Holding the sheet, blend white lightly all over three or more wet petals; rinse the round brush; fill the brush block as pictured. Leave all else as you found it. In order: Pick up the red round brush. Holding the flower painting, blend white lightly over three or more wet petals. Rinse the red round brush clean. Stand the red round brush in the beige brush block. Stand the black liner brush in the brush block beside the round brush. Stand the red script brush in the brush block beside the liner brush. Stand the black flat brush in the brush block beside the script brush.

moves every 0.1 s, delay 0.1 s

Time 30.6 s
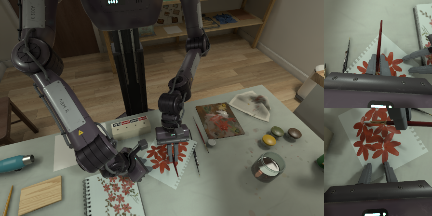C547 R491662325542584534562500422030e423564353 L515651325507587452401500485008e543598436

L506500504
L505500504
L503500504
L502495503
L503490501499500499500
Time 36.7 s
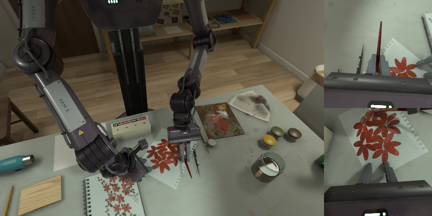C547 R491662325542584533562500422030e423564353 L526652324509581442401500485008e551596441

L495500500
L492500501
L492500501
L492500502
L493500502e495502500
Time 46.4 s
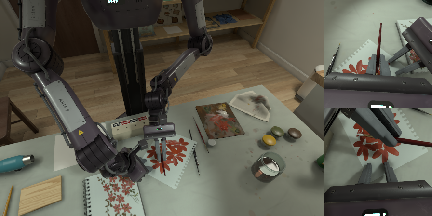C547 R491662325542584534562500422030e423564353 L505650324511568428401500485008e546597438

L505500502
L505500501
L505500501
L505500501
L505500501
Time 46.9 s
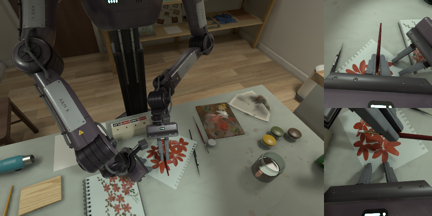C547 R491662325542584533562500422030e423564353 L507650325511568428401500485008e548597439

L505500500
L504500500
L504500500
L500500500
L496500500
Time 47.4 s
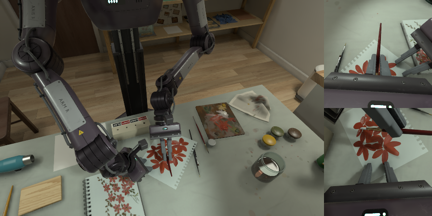C547 R491662325542584533562500422030e423564353 L510650324511568428401500486008e549597440

L494500499
L494500499
L494500499
L494500499
L494500499
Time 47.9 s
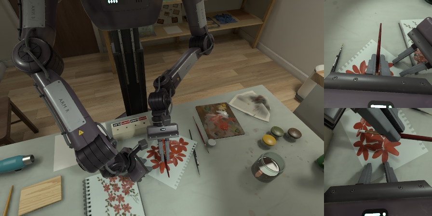C547 R491662325542584533562500422030e423564353 L507650324511568428401500485008e548597438

L494500500
L494500500
L494500500
L496500499
L500500498
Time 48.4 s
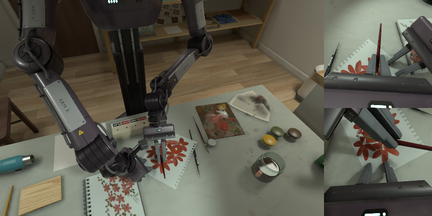C547 R491662325542584533562500422030e423564353 L504651323511568428401500485008e546597436

L503500499
L505500501
L506500502
L506500502e500501504
L506500501
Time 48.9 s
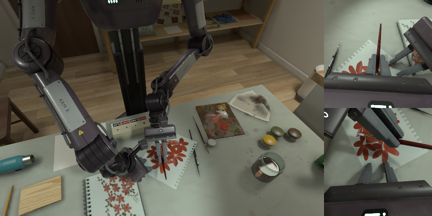C547 R491662325542584534562500422030e423564353 L506651323511568428401500485008e546597437

L505500501
L506500501
L506501501
L506500501
L505500501
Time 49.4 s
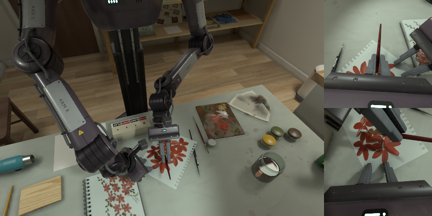C547 R491662325542584533562500422030e423564353 L509651323511568428401500485008e547597439

L502500500
L498500499
L495500499
L495500499
L496500499
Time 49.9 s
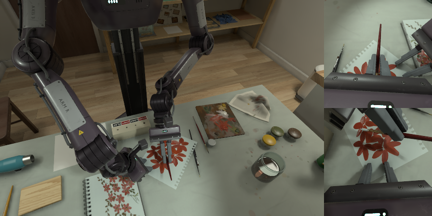C547 R491662325542584533562500422030e423564353 L509651323511568428401500486008e547597438

L496500499
L495500499
L495500500
L495500500
L495500500
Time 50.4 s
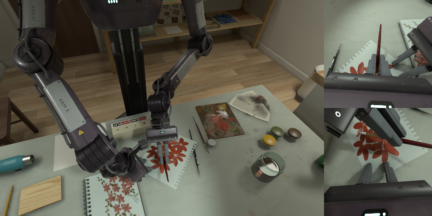C547 R491662325542584534562500422030e423564353 L507652322511568428401500485008e546597437

L495500500
L495499501
L498495503
L503490507499500500500
L509488516494500499500
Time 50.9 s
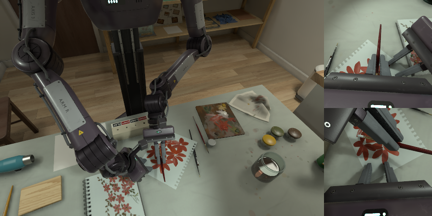C547 R491662325542584534562500422030e423564353 L504651322511568428401500485008e545597436

L513488522489500498500
L510493516492500499500
hold
hold
hold
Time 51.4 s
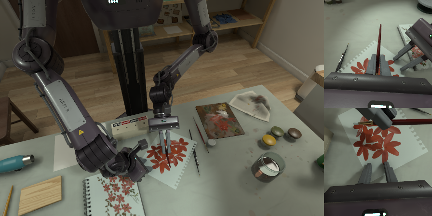C547 R491662325542584533562500422030e423564353 L509647329511560421401500486008e552596443

hold
L500499501
L501501501
L501505502
L502506502
L503503501e497502502
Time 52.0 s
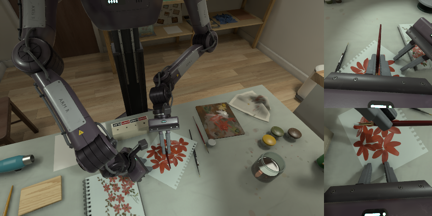C547 R491662325542584533562500422030e423564353 L509648329511560421401500486008e552596443

L503501500
L502500500
L504500499
L504500499
L503501499
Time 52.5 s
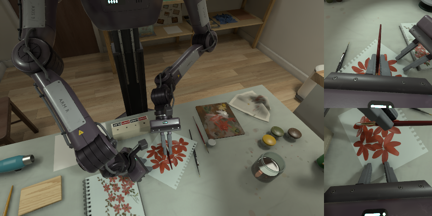C547 R491662325542584533562500422030e423564353 L510649329511560421401500486008e552596444

L503501499
L503500499
L503500499
hold
L499500502
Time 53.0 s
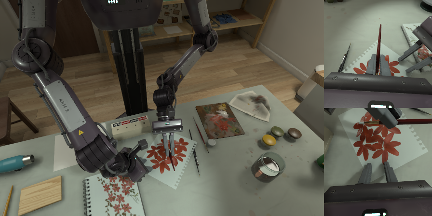C547 R491662325542584533562500422030e423564353 L512649328511560421401500485008e553596444

L497500504
L496500504
L495500503
L495500503
L495500502
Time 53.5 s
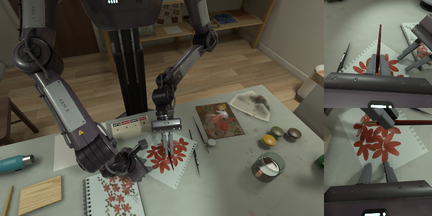C547 R491662325542584533562500422030e423564353 L511649329511560421401500486008e552596444

L494500501
L497500500
L502500498
L505500497
L506500497
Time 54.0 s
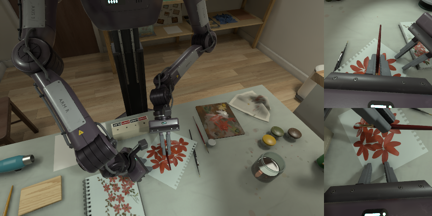C547 R491662325542584533562500422030e423564353 L509650329511560421401500486008e551596443

L507500497
L507500497
L505501497
L502501497
L499500498
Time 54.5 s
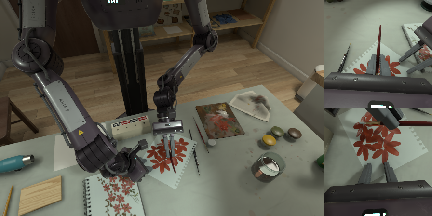C547 R491662325542584533562500422030e423564353 L513650327511560421401500486008e553596443

L496499501
L495499503
L494500503
L494501503
L495500503
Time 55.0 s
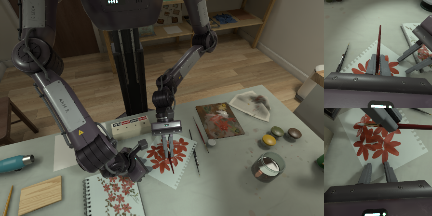C547 R491662325542584533562500422030e423564353 L511650328511560421401500486008e552596443

L495500503
L494500503
L495500502
L496500500
L499500499
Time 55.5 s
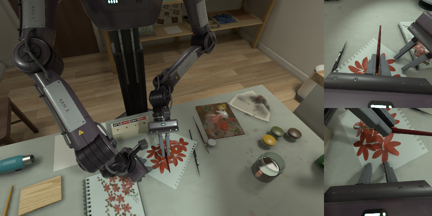C547 R491662325542584533562500422030e423564353 L508651329511560421401500486008e550597442

L503500498
L506500497
L506500497
L506500498
L506500497
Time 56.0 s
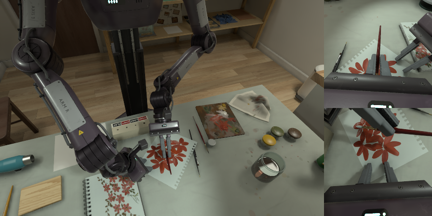C547 R491662325542584533562500422030e423564353 L509651327511560421401500486008e551596442

L506500497
L505500497
L504500498
L501500498
L498500499
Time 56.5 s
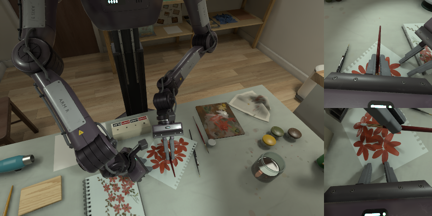C547 R491662325542584533562500422030e423564353 L512651326511560421401500485008e552596442

L495500501
L494500503
L495500504
L495500503
L495500503
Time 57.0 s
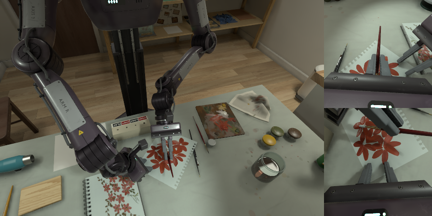C547 R491662325542584533562500422030e423564353 L511652326511560421401500486008e551596441

L495500503
L494500503
L495501502
L498501499
L501500497
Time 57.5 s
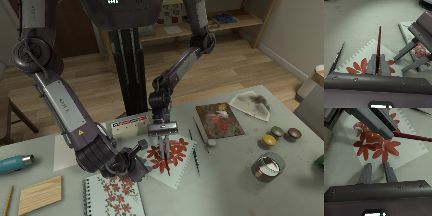C547 R491662325542584533562500422030e423564353 L508652327511560421401500485008e549597441

L504499497
L506500498
L506500498
L506500497
L506500497
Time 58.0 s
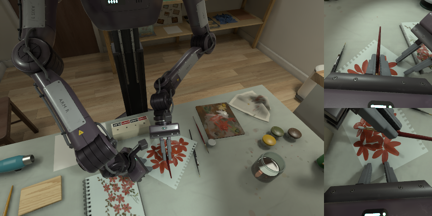C547 R491662325542584533562500422030e423564353 L510652325511560421401500486008e550596440

L504500498
L499500499
L495500501
L494500502
L495500503
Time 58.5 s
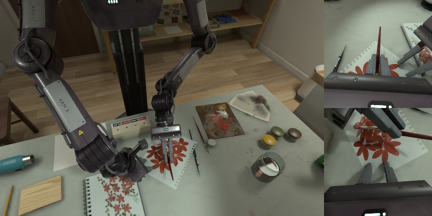C547 R491662325542584533562500422030e423564353 L510652324511560421401500486008e550596440

L495500503
L495500503
L497500503
L501496502
L505488500
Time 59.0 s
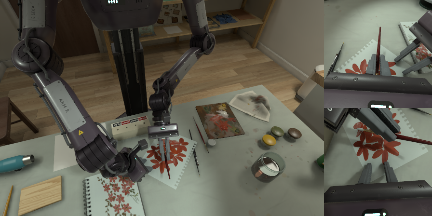C547 R491662325542584533562500422030e423564353 L508653326511560421401500486008e549597440

L506486499
hold
L501498500
hold
hold
hold
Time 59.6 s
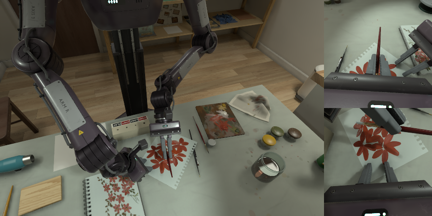C547 R491662325542584533562500422030e423564353 L510649325511560421401500486008e551596441

L513487498497499499500e505498503
L527474495495498498500e514494506
L537470493492498498500e520491507
L543470492490497497500
L545471493489496497500
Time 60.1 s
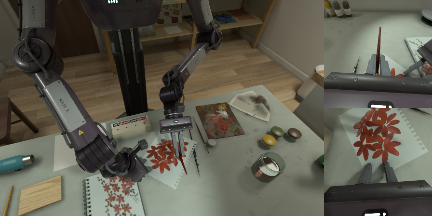C547 R491662325542584533562500422030e423564353 L523638323515552416402501483008e557594443

L545470493489496497500
L544471494489496497500
L542472494489497497500
L535476495491497497500
L526482496494498498500
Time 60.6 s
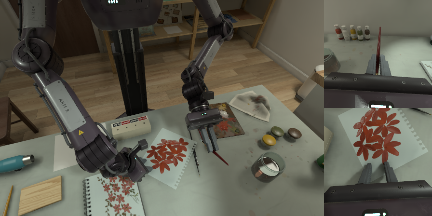C547 R491662325542584533562500422030e423564353 L547622319524533409403502476008e568586447

L513491498496499499500
L503497500
hold
hold
hold
hold
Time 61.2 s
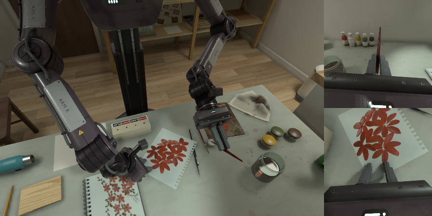C547 R491662325542584533562500422030e423564353 L552619318525528408403502474008e571584448

hold
L498500500
hold
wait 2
R499498502 L521492499495498498490
R498492502500500500504 L541485497489496497500
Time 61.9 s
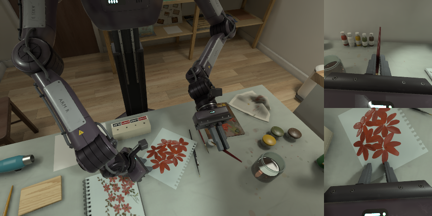C547 R491662325542584533562500422030e423564353 L553619318526527407403502474008e571585448

R495485503 L548483497487496496500
R491480505500500500517 L547484498487496496500
R480481509 L546484498487495496500
R470483513500500499528 L544485498488495496500
R466485515 L541490497490496497500
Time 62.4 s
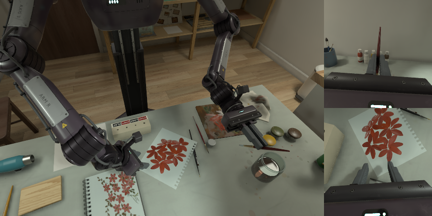C547 R485654327542585533562500422054e410563351 L579610316535503406406502465008e574582449

R466485515501500499515 L540493496491497498500
R466485516 L538497496492498498500
R467485515501500499514 L534502497493498498500
R467485515 L522512499496498499500
R466485515501500499514 L508523500
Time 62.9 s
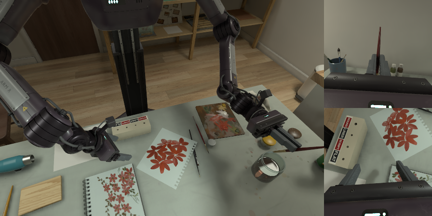C547 R466646335543584534562500421089e386561356 L600610313539487409408500461007e573583444

R466485515 L501530500
R467485515501500499508 L499532501
R473488512 L499532501
R481491509 L499529500
R490495506 L494518498
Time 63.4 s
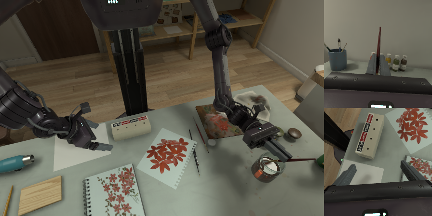C547 R449638342544583534562500421110e368555365 L601626313539486409408500461007e564589436

L490505497
L498500501
L509499506
L514499508499500499500
L513499507
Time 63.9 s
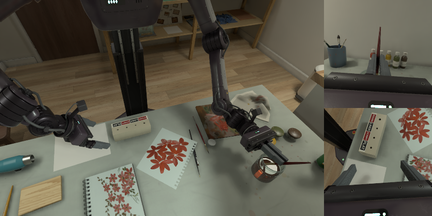C547 R448637343544583535562500421110e366553366 L601630313539487409408500460007e560590433

L502499501500500500500
L491499497
L485499495
L486499496
R500499501 L497498500
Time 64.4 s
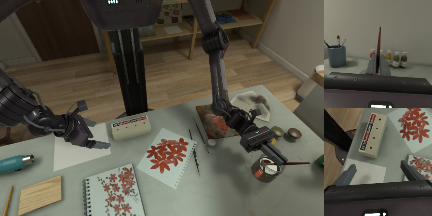C547 R448638343544583535562500421110e366553366 L599630312539486409408500460007e560590432

L509499505
L515499508
L513499507
L502499502
L491499497
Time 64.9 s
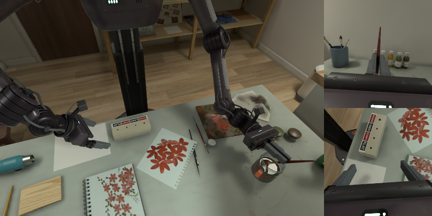C547 R448637343544583535562500421110e366553366 L604630314539486409408500460007e561590433

L485499494
L486498495
L497498500
L510499506
L515500508
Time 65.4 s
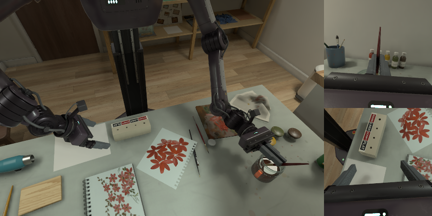C547 R448637343544583535562500421110e366553366 L600629312539486409408500460007e559590432

L513500507
L502499502
L490498497
L485498495
L487499496
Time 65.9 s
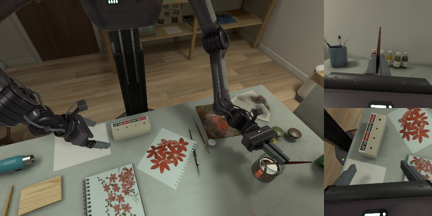C547 R448637343544583535562500421110e366553366 L601630313539486409408500460007e560590433

L497499500
L509499505
L515499508
L513499507
L502499502
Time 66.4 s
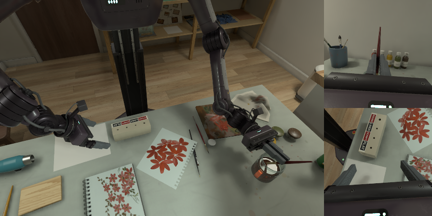C547 R448637343544583535562500421110e366553366 L603630314539486409408500460007e560590433

L491499497
L485499494
L486498495
L497498500
L509499506
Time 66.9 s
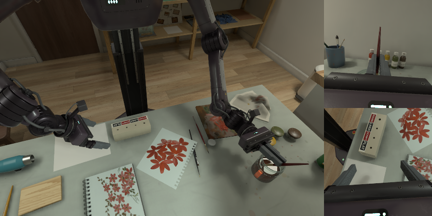C547 R448637343544583535562500421110e366553366 L598629312539486409408500460007e559590432

L515500508
L513500507
L502498502
L491498497
L485499495
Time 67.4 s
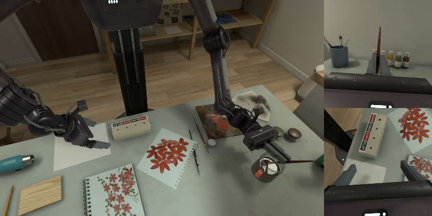C547 R448637343544583535562500421110e366553366 L603630314539486409408500460007e561590433

L487499495
L497499500
L509499505
L515499508
L513499507
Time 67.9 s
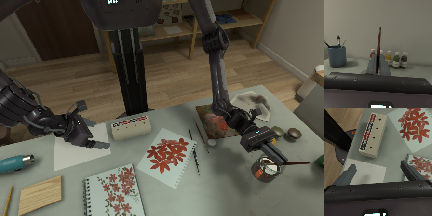C547 R448637343544583535562500421110e366553366 L601630313539486409408500460007e560590432

L502499502
L492497497
L491485497
L496473500
L500468502
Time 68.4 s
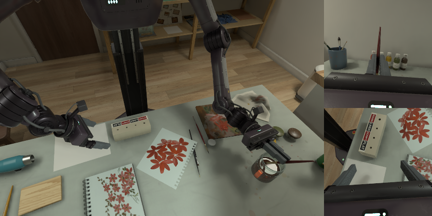C547 R448638343544583535562500421110e366553366 L601626313539486409408500460007e562589434

L500467502
L500468501
L500470500
L499481501
L499493501
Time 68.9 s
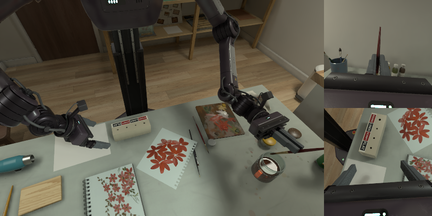C547 R448637343544583535562500421110e366553366 L601609313539486409408500460007e572583442

hold
L500499501
hold
hold
hold
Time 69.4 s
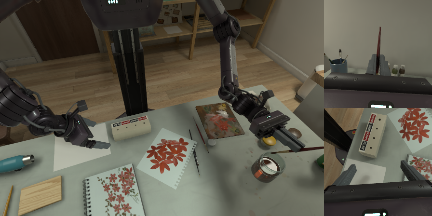C547 R448637343544583535562500421110e366553366 L601609313539486409408500460007e573583443

R499500500 L501498502
hold
R499499501 L500499501
hold
hold
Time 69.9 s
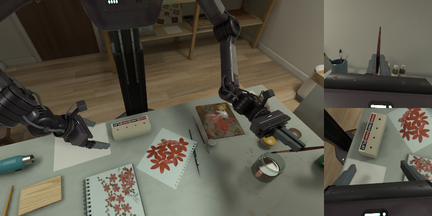C547 R448637343544583535562500421110e366553366 L602608313539486409408500460007e573582443

L486495507
L472491512500500501500
L465492515499500505500
L463496514498501509500
L466502512498501513500
